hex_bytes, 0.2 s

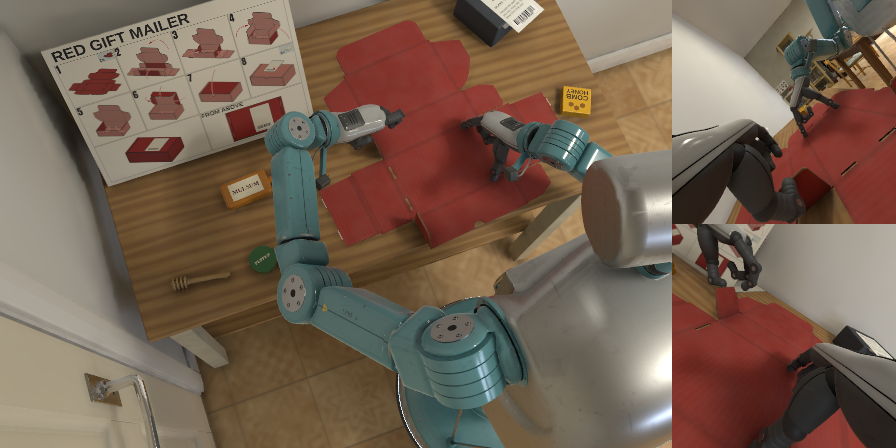R 294 1347 555, -22 97 -11, -43 0 90, 73, tips 15 -13 123, 15 107 123, 6 44 75. L 97 1296 568, 36 91 19, -82 41 -39, 21, tips 17 -23 104, 17 -75 108, 6 -43 74. Base. Camera 2139, 1 96 29, 100 -1 0

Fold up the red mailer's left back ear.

8008008008008008006448008008008008008008008008008056AC9226ED7F97FEC478008008008008008008008008007FF7FD7FD
